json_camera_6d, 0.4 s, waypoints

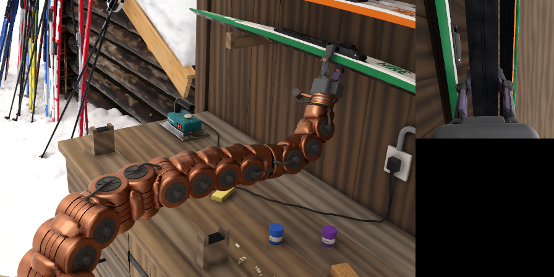R 359 -236 1517, 29 -94 18, -69 -33 -64, 43. Camera 903, 3 -91 -41
{"arm": {"position": [0.359, -0.236, 1.517], "rotation": [-0.661, -0.058, 0.748, -0.693, -0.333, -0.639], "gripper": 0.043}}

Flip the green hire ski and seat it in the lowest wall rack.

{"arm": {"position": [0.358, -0.228, 1.521], "rotation": [-0.662, -0.066, 0.746, -0.691, -0.332, -0.642], "gripper": 0.034}}
